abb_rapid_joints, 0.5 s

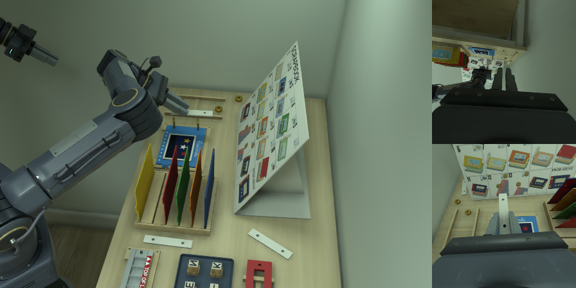R joints -4 73 51 76 61 -100 113, 626 -49 120, 60 -56 -58, -68 -73 0, 21. L joints 75 1 39 122 55 48 61, 415 292 190, 63 -53 -57, 64 77 -1, 7. Torso joints 465. Base. Camera -22 -952 966, 49 57 -66, 77 -64 2
T_ROB_R: MoveAbsJ [-4.3,73.4,51.4,76.2,60.9,-100.3,113.1], vmax, fine, tool0;
T_ROB_R: g_MoveTo 20.8;
T_ROB_L: MoveAbsJ [75.3,1.0,38.8,122.3,54.7,48.0,60.8], vmax, fine, tool0;
T_ROB_L: g_MoveTo 6.7;
Set_torso [465.3];
Set_base [0.0,0.0,0.0];

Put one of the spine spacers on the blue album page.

T_ROB_R: MoveAbsJ [-12.6,84.6,48.0,60.2,59.0,-98.7,114.1], vmax, fine, tool0;
T_ROB_R: g_MoveTo 0.0;
T_ROB_L: MoveAbsJ [75.3,1.0,38.8,122.4,54.7,48.0,60.8], vmax, fine, tool0;
T_ROB_L: g_MoveTo 8.4;
Set_base [-0.1,0.0,0.0];
